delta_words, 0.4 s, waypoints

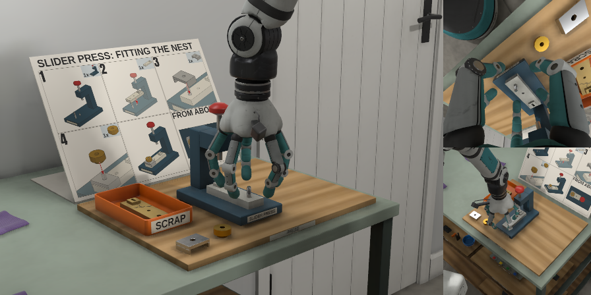R 45 393 1148, -3 100 2, -64 -3 76, 78, tips 0 -47 147, 46 -15 147, 28 38 147, -28 38 147, -47 -15 147. Base. Camera 475, 0 28 96, 100 1 0

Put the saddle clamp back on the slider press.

R left 68 down 7 near 90 tipnear 1 ccw 3 tipright 1 close 16t500507499i491503499m495494499r506493499l511504499
